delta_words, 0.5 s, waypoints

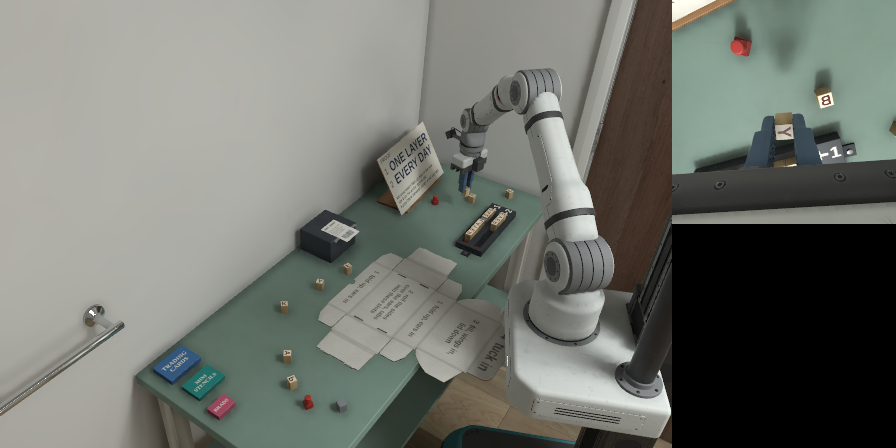R 402 1041 1619, 0 100 -1, 76 1 65, 17. Base. Camera 1123, 0 59 81, 100 -1 0

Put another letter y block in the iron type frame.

R right 30 near 60 ccw 46 close 17 B500500500
